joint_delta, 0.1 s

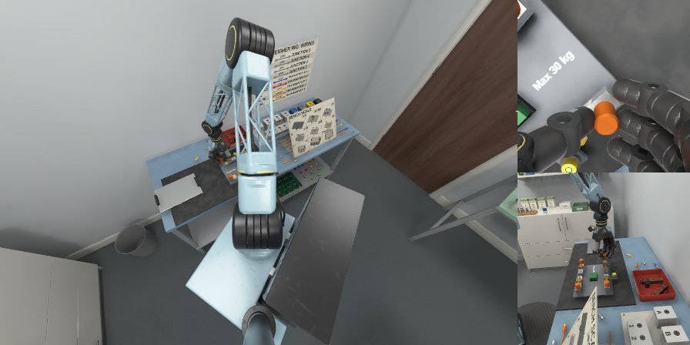R joints 60 49 28 113 -46 30 -13, 535 -358 105, 0 0 -100, 97 25 0, 17, tips 0 -19 175, 30 16 177, 0 21 179, -30 15 177. Torso joints 628. Base. Camera -24 140 969, 28 -50 -82, -87 -49 0

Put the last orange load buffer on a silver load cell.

R503502498503495484500485t500505498i500500500m500492498r500500500 B500500500
